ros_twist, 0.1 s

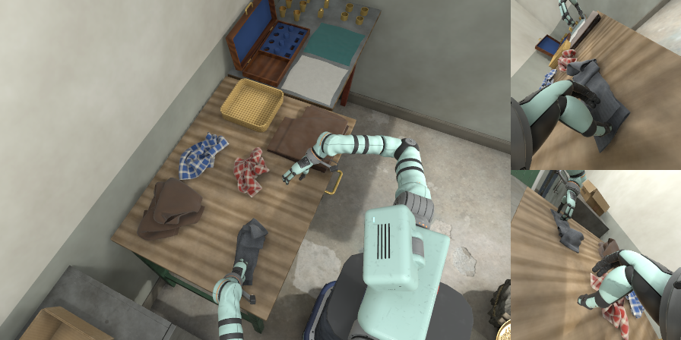R 483 -285 902, 17 20 -96, 62 74 26, 49, tips 13 9 104, 17 70 105, 4 70 105. L 509 107 819, 1 -3 -100, -28 96 -3, 40, tips 13 -13 104, 18 -66 106, 4 -66 105. Base. Camera 256 355 2148, 26 -43 -86, -89 -45 -5

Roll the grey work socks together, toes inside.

right_twist: {linear: {x: 0.000, y: 0.000, z: 0.000}, angular: {x: 0.00, y: 0.00, z: 0.00}}
right_gripper: {position: 0.049}
right_thumb: {thumb_x: 0.000, thumb_y: 0.000, thumb_z: 0.000}
right_index: {index_x: 0.000, index_y: 0.000, index_z: 0.000}
right_middle: {middle_x: 0.000, middle_y: 0.000, middle_z: 0.000}
left_twist: {linear: {x: -0.002, y: 0.001, z: -0.007}, angular: {x: 0.00, y: 0.00, z: 0.00}}
left_gripper: {position: 0.041}
left_thumb: {thumb_x: 0.000, thumb_y: 0.000, thumb_z: 0.000}
left_index: {index_x: 0.000, index_y: 0.000, index_z: 0.000}
left_middle: {middle_x: 0.000, middle_y: 0.000, middle_z: 0.000}
cmd_vel: {linear: {x: 0.000, y: 0.000}, angular: {z: 0.00}}
